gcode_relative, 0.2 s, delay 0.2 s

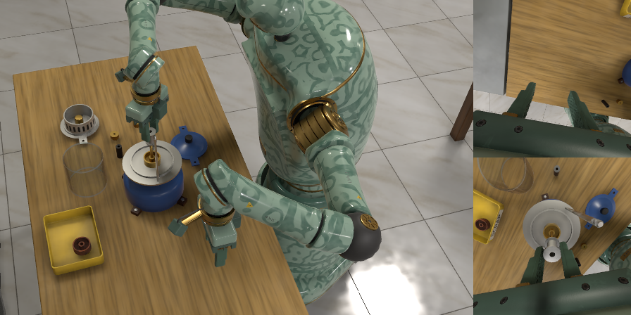R 487 53 229, -1 0 -100, -71 -71 1, 26. L 428 442 270, 0 -1 -100, 2 -100 1, 55. Base. Camera 636 1118 1361, -22 -62 -75, -96 28 5

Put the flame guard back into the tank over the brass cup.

T1 G91 G1 X0.6 Y-0.2 Z-0.9 A0.0 B0.0 C0.0 S0.3
